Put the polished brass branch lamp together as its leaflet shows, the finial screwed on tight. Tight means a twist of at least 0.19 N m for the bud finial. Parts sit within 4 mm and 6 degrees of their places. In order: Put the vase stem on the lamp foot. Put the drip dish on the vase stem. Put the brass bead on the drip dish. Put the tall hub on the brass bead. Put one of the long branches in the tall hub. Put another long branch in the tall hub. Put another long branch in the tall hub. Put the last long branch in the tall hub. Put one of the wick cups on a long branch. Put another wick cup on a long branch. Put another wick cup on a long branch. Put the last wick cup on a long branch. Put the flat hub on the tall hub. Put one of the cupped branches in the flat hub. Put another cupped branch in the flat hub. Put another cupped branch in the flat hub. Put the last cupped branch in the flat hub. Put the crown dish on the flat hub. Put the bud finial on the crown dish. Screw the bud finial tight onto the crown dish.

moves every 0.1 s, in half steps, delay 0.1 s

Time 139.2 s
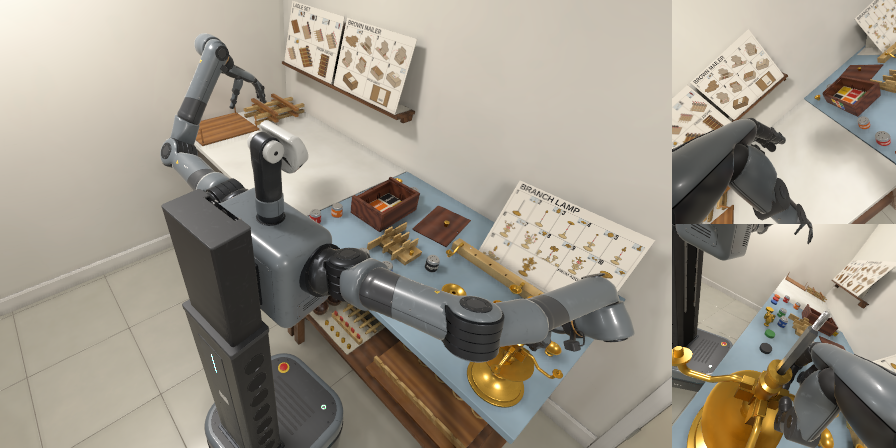C539 R625703389487599497452497588000t516535607i525555610m506545563r486543556e565636348 L426637583500600500419500441096t517513622i529394623m506393625r482393621e381657520

Rt500498500i500502500
Rt500495501i500505500m500500501
Rt501494501i501506500m500499505r500499505
Rt501496500m500500506r500497506
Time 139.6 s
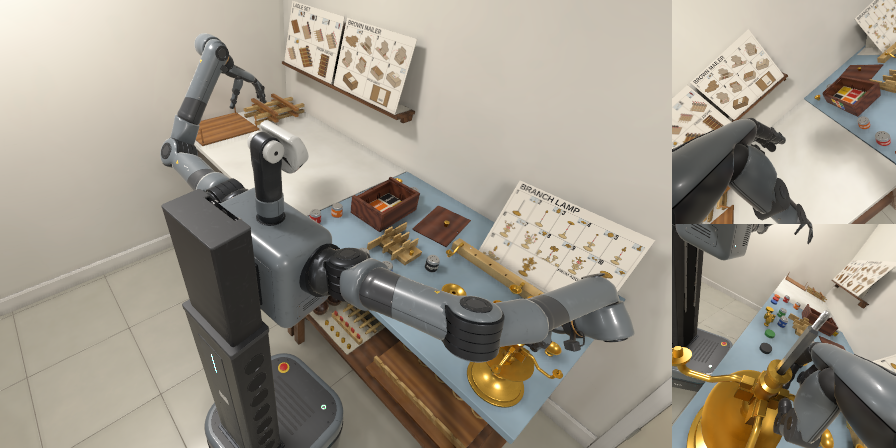C539 R625703389487599497452497588004t516531608i525558610m506545563r486543556e565636348 L426637583500600500419500441096t517513622i529394623m506393625r482393621e381657520

Rt501500499i500502499m500500506r500498507
Rt500502499m500500506r500499505
Rt500502500m500499505r500500504
Rm500499504
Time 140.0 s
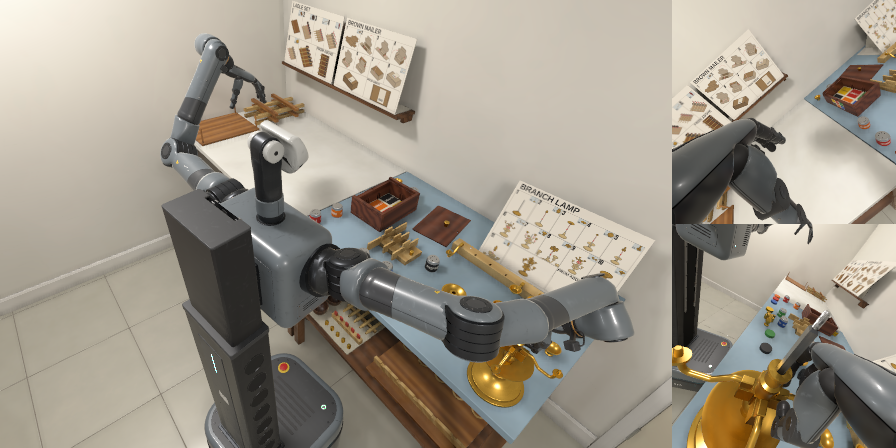C539 R625703389487599497452497588008t517529607i525563609m506544571r487540564e565636348 L426637583500600500419500441096t517513622i529394623m506393625r482393621e381657520

Rm500500502
hold
R501498498
R507482501
R515462504
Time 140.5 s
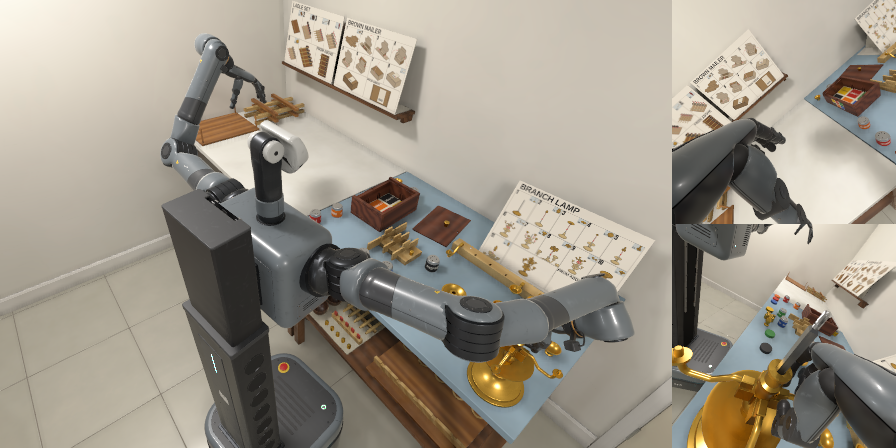C539 R625703389487599497452497588007t517530608i525563609m506544575r487540566e565636348 L426637583500600500419500441096t517513622i529394623m506393625r482393621e381657520

R519452508
R521448509
R523440529499518502500
R524428554499542502500
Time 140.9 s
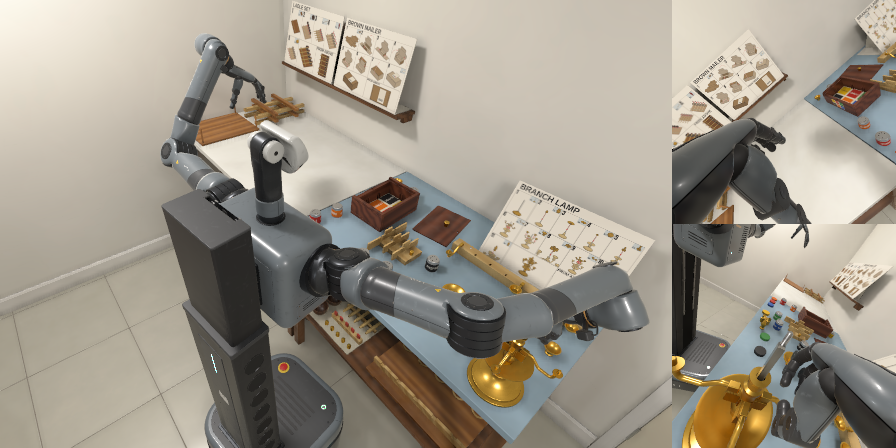C539 R629693390487599497452497588007t517530608i525563609m506544575r487540566e567636350 L426637583500600500419500441096t517513622i529394623m506393625r482393621e381657520

R522424576499558502500
R517426585499562502500
R514430592499562502500
R515434594500562503500
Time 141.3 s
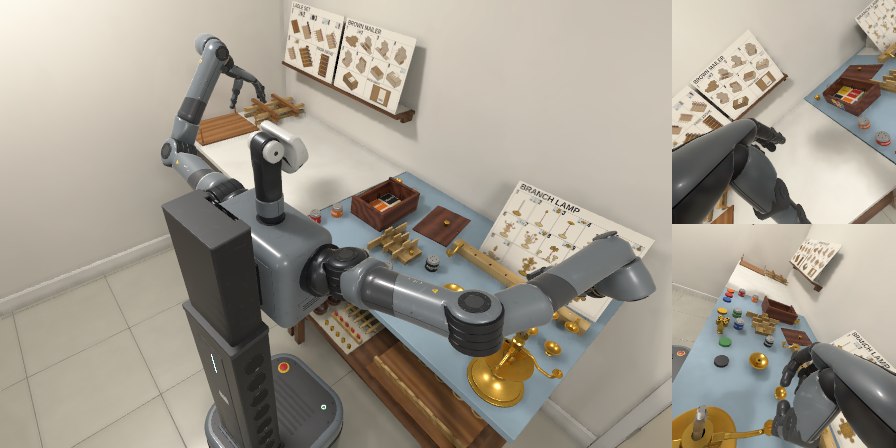C539 R634680402485599500482498598007t517530608i525563609m506544575r487540566e566634350 L426637583500600500419500441096t517513622i529394623m506393625r482393621e381657520

R517440595502560501500
R519448596500560500500
R523460597500558500500
R526470599502558501500
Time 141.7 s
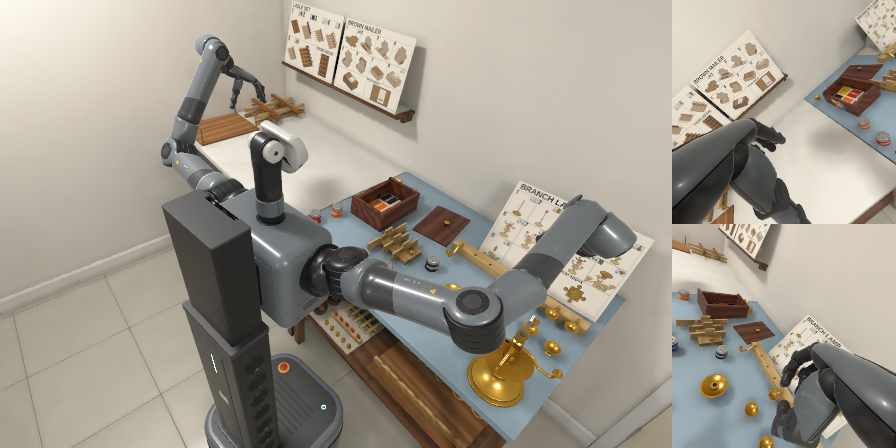C539 R638665425485599506533499594007t517530608i525563609m506544575r487540566e566633351 L426637583500600500419500441096t517513622i529394623m506393625r482393621e381657520

R532484599502556501500
R536498600500556500500
R540512598500558500500e534496560
R543522597502558501500e534494570
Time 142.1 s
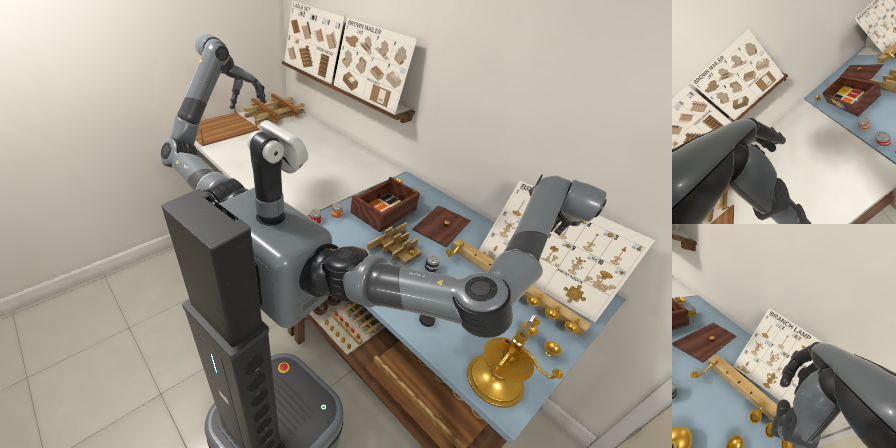C539 R645661446487598512569500573007t517530608i525563609m506544575r487540566e573633360 L426637583500600500419500441096t517513622i529394623m506393625r482393621e381657520

R543532597502560501500
R540546598500562500500
R531558596501562498500
R517564595501562498500
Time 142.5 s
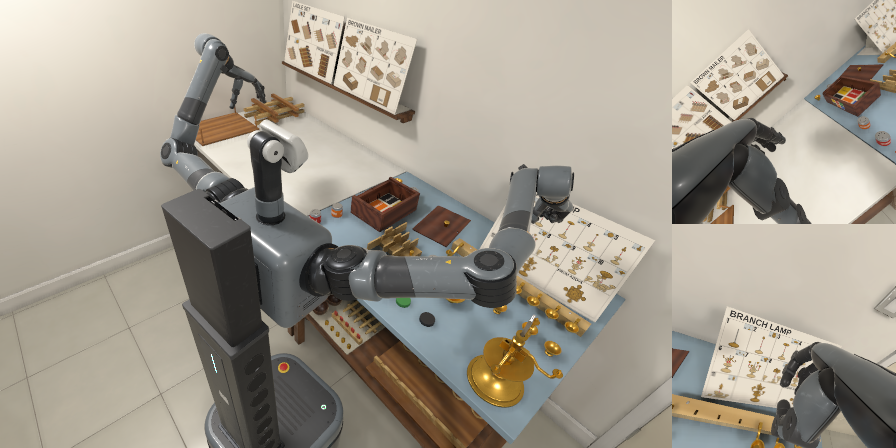C539 R655667467492598518593501536007t517530608i525563609m506544575r487540566e581633377 L426637583500600500419500441096t517513622i529394623m506393625r482393621e381657520

R494570589500562500500
R471576582500562500500e505516593
R450578570501562498500e500516584
R435576561501562498500e494518579
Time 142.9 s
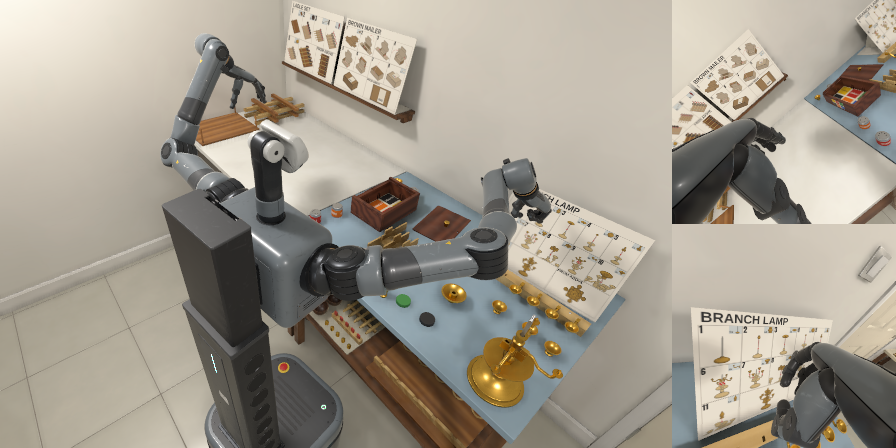C539 R655681486500598520600502491007t517530608i525563609m506544575r487540566e585637398 L426637583500600500419500441096t517513622i529394623m506393625r482393621e381657520

R423576549501562498500
R418574543503562500500
R416576538503562500500
R419580535502562501500
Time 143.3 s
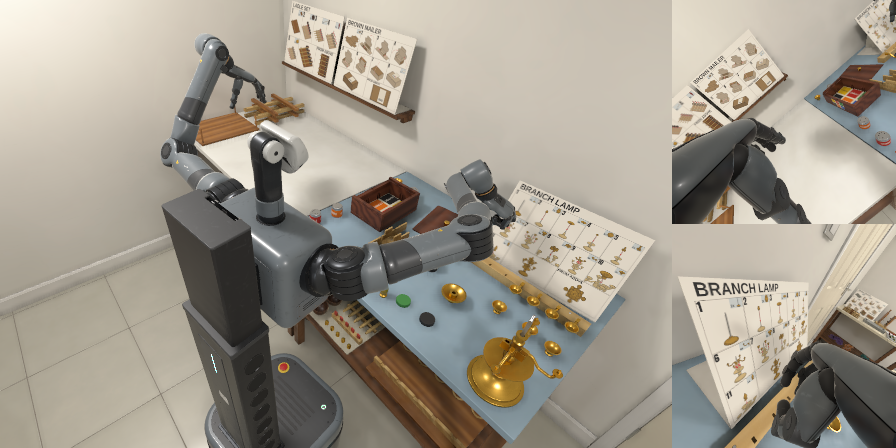C539 R639697498510597520585502447007t517530608i525563609m506544575r487540566e583642415 L426637583500600500419500441096t517513622i529394623m506393625r482393621e381657520

R428582530502560501500e468544586
R441582527501554498500e462548577
R458578518501538498500e469546559
R474570510500522500500
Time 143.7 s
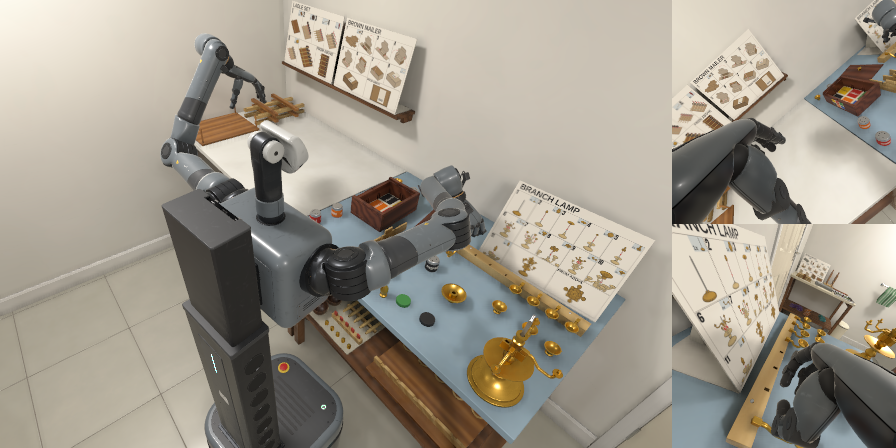C539 R624715505518597515554503416007t517530608i525563609m506544575r487540566e577651433 L426637583500600500419500441096t517513622i529394623m506393625r482393621e381657520

R490544503500510500500
R497516500
hold
hold
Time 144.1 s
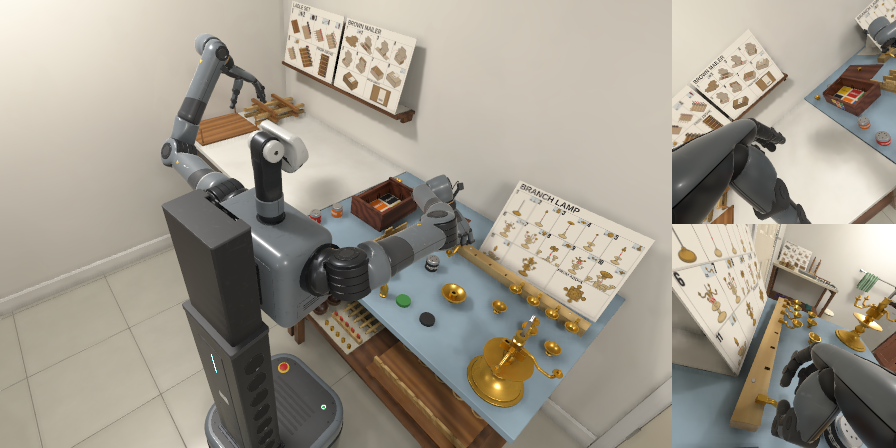C539 R621725506520597513545503411007t517530608i525563609m506544575r487540566e574657438 L426637583500600500419500441096t517513622i529394623m506393625r482393621e381657520

hold
R500500500
R503506502
R515520507
R521532509502498501500
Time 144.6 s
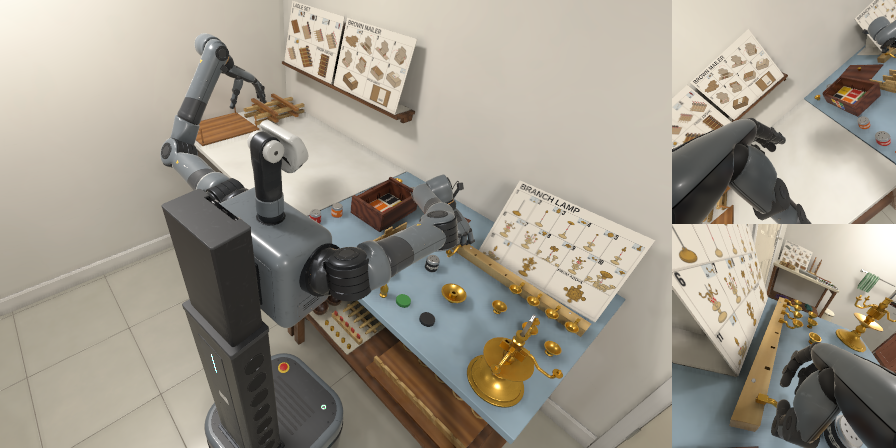C539 R621725506520597514545503411007t517530608i525563609m506544575r487540566e574658438 L426637583500600500419500441096t517513622i529394623m506393625r482393621e381657520

R519534508
R513532506
R505528504
R500522500
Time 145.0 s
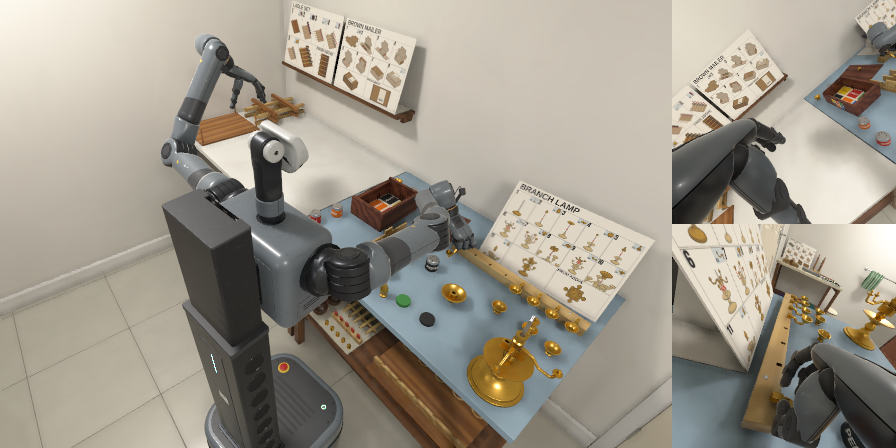C539 R625732508519597514546504411007t517530608i525563609m506544575r487540566e570663442 L426637583500600500419500441096t517513622i529394623m506393625r482393621e381657520

hold
R500502500
Rt500499500
Rt500503500i499496500
Rt500504500
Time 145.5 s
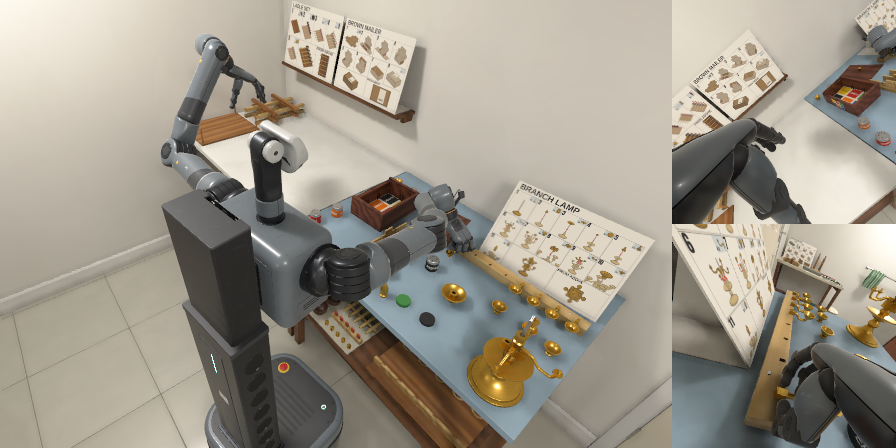C539 R625735508519597514546504411007t517530607i525563609m506544575r487540566e569665443 L426637583500600500419500441096t517513622i529394623m506393625r482393621e381657520

Ri499495500
Rt500503500i499495500
Ri499495500
Rt500499500i500499500
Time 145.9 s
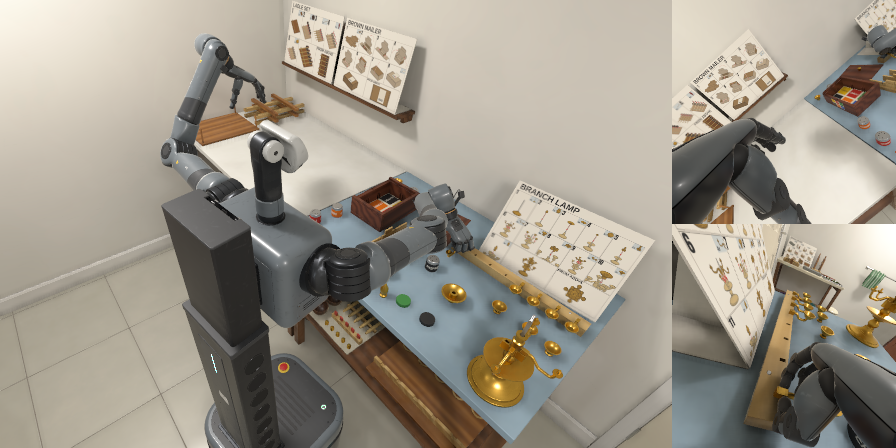C539 R625735508519597514546504411001t517533607i525558609m506544575r487540566e569665443 L426637583500600500419500441096t517513622i529394623m506393625r482393621e381657520

Rt501507496i499493495m500500498r500500499
Rt502514492i499487490m500500497r500500497
Rt503518491i499484489m500500497
R500500500t503516492i499485490m500500497r500500497
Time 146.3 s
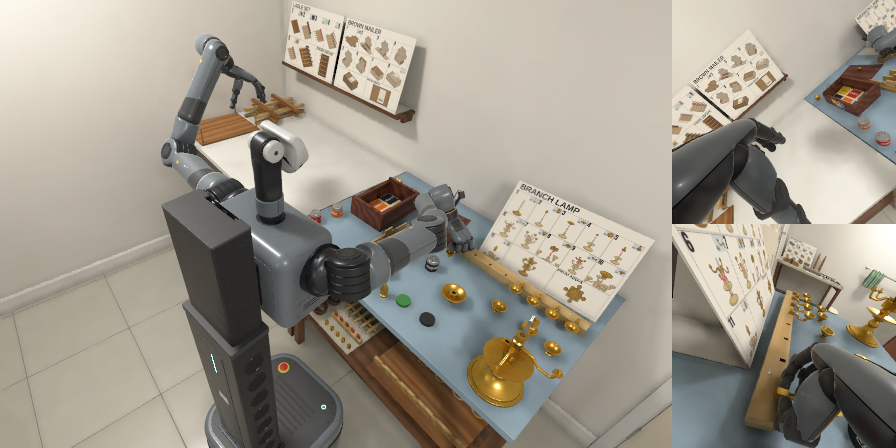C539 R625735508519597514546504411000t517535606i525556608m506544573r487540565e569665443 L426637583500600500419500441096t517513622i529394623m506393625r482393621e381657520

Rt502513494i499487492m500500497r500500497
Rt501508497i499491495m500500497r500500497
Rt501507497m500500497r500500497
R500494500m500500497r500500497
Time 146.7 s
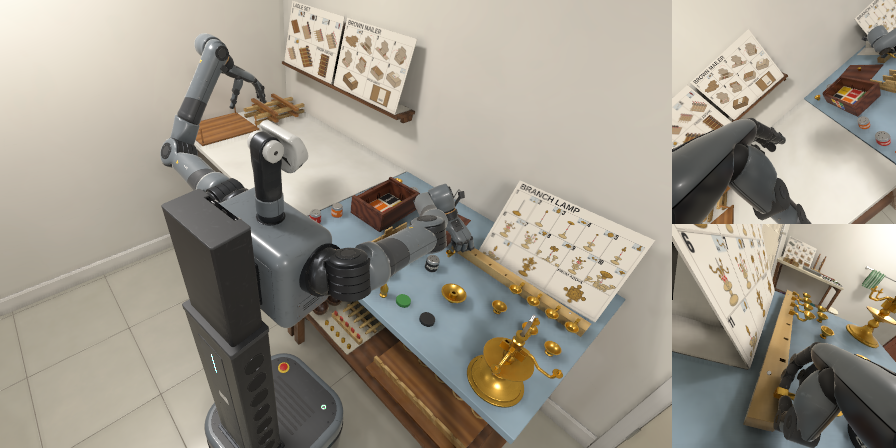C539 R625735508519597514546504411000t517535607i525556609m506544569r487540561e569665443 L426637583500600500419500441096t517513622i529394623m506393625r482393621e381657520

R500478500m500500497
R498464499t502508497m500500497r500501498
R498456499t502510495i499489493
R497452498500494500500m500501498r500501499
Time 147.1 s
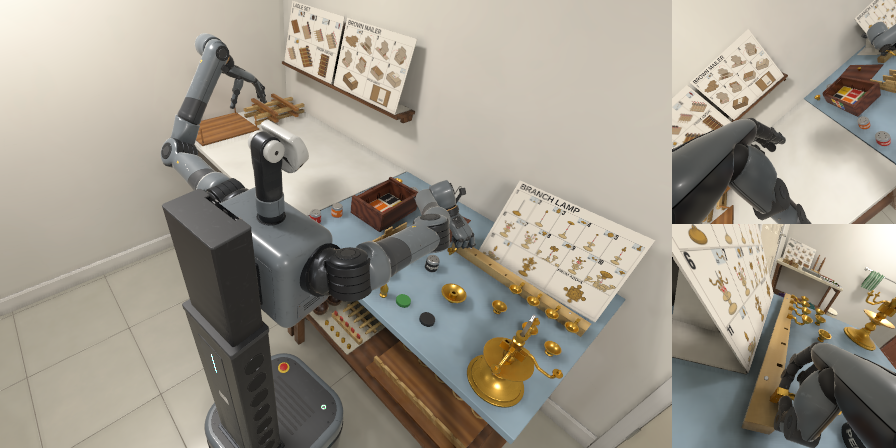C539 R625730508519597514546504411000t517535607i525556609m506544565r487541558e571663442 L426637583500600500419500442096t517513622i529394623m506393625r482393621e381657520

R498442493500480500500t502509496i499491494r500501499e530450462 Le501500498
R496440489499468502500t502508497i499491495r500501499
R494450482499464502500t502510495i499489493
R494466485500470500500t503512494i499487492r500501500
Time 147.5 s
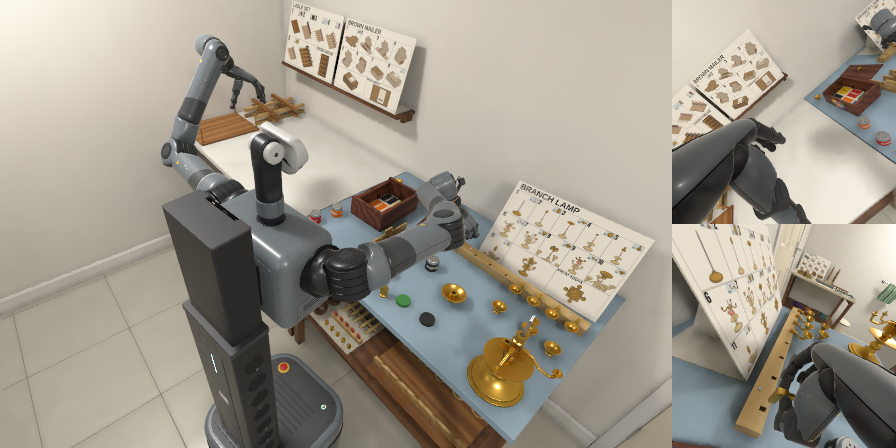C539 R624718507517597517560504420000t517535607i525555609m506545563r486542556e576654434 L426637583500600500419500441096t517513622i529394623m506393625r482393621e381657520

R496486492t503514493i499486490
R500496500499496502500t504516492i499484489
Rt504518490i499483487
hold
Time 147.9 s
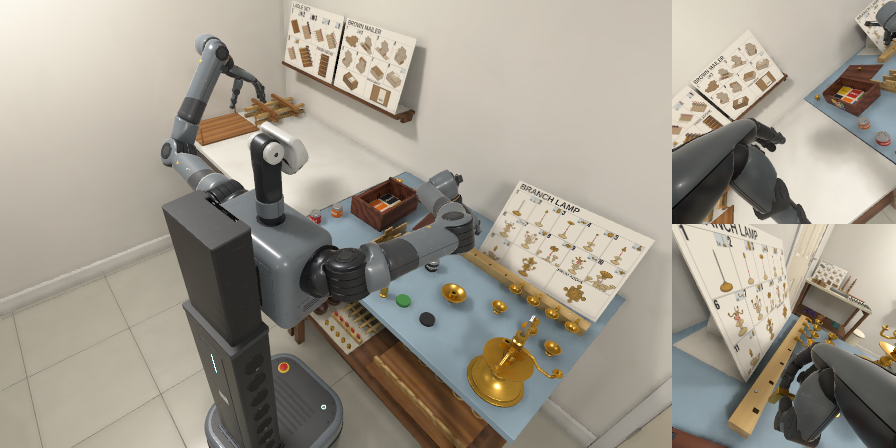C539 R623715505515597519568504427000t517535607i525555609m506545563r486543556e580650428 L426637583500600500419500441096t517513622i529394623m506393625r482393621e381657520

R498496499e500494500 L500496497e500498500
R498484499e500484500 L500484497e500486500
R498470499e500470500 L500470500e500470500
R498456499e500460500 L500456500e502456501
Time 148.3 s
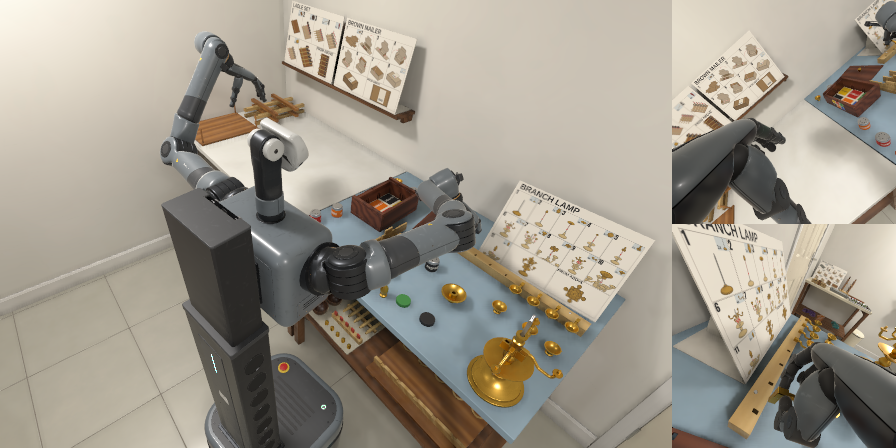C539 R623713505515597519568504427000t517535607i525555609m506545563r486543557e580648428 L426635583500600500419500441096t517513622i529394623m506393625r482393621e381656520

R500450500e500456500 L498452499e502452501
R501452498e500458500 L498454499e500454500
R501460498e500462500 L500460500e500460500
R500462500e500462500 L500462500e500462500
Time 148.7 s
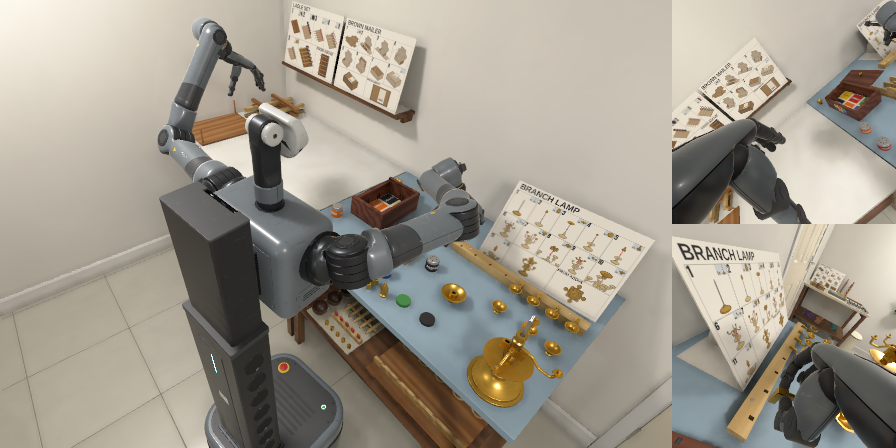C539 R623704505515597519568504427000t517535607i525555609m506545563r486543557e580639428 L426626583500600500419500441096t517513622i529394623m506393625r482393621e381646520

R500468500e499462502 L500468500e497466500
R500480500e499472502 L500480500e498480499
hold
hold
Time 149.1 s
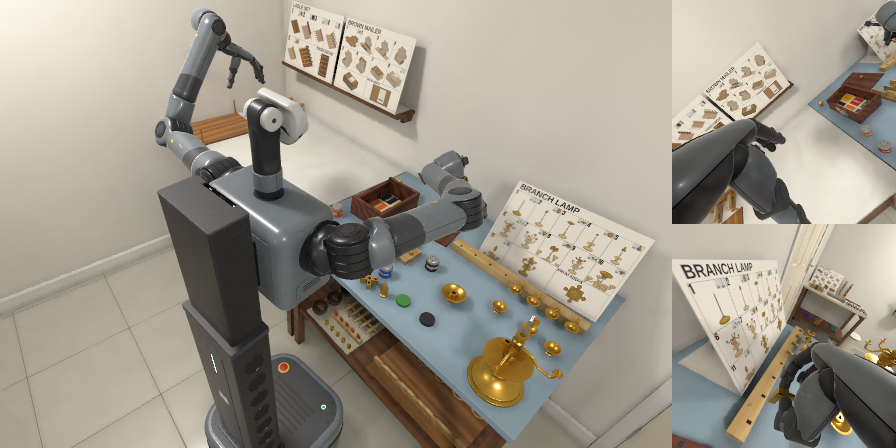C539 R623698505515597518568504427000t517535607i525555609m506545563r486543557e580632428 L426619583500600500419500441096t517513622i529394623m506393625r482393621e381639520

hold
hold
R498496496500498500500 L500498497
R494484488500484500500
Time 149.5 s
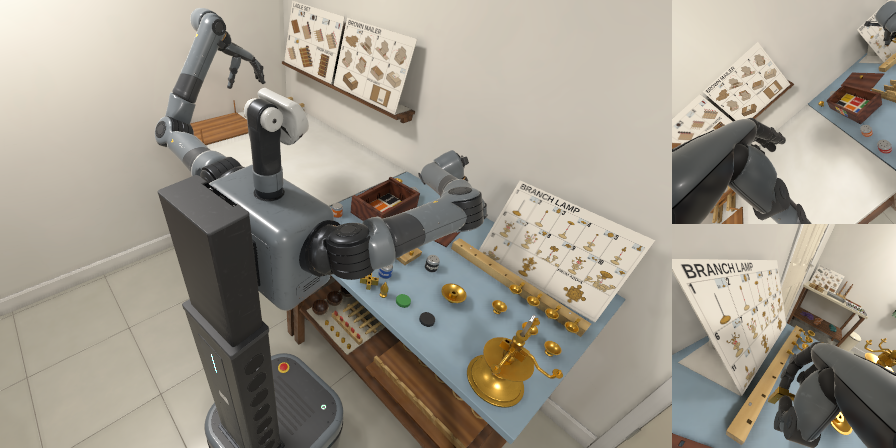C539 R623698505514597518568504427000t517535607i525555609m506545563r486543557e579632428 L426619583500600500419500441096t517513622i529394623m506393625r482393621e381639520

R490472480500468500500
R485464468500454500500
R479464456500444500500
R476466450499440502500
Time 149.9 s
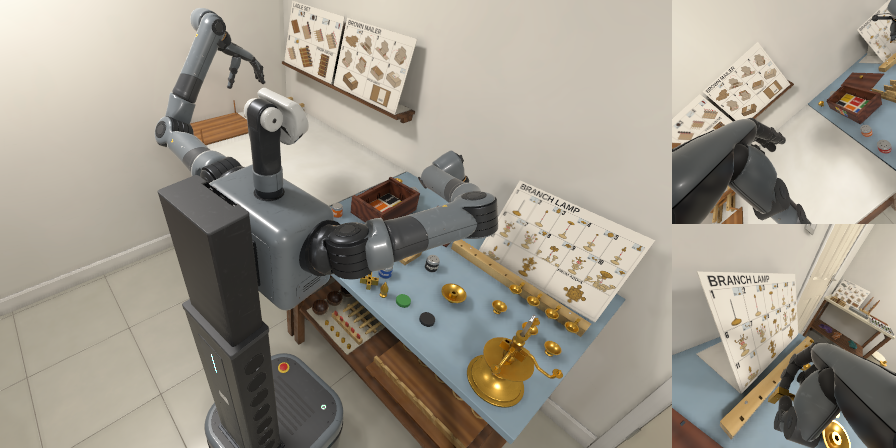C539 R620692500510597522585503448000t517535607i525555609m506545563r486543557e583627417 L426619583500600500419500441096t517513622i529394623m506393625r482393621e381639520

R474470446499438502500e508468389
R474474446499436502500
R472480445499436502500
R470484444500438500500
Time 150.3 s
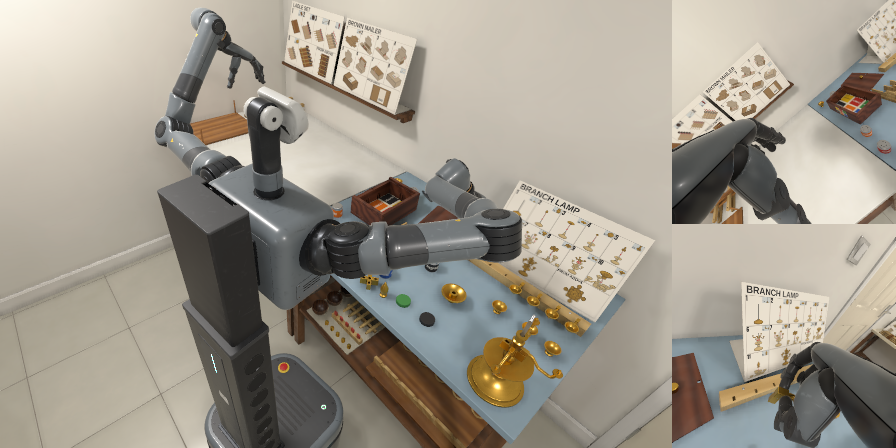C539 R614686489499597523600503492000t517535607i525555609m506545563r486543557e585621393 L426619583500600500419500442096t517513622i529394623m506393625r482393621e381639520

R470486444500438500500
R470488444499438502500
R470490444499438502500
R469490445499438502500
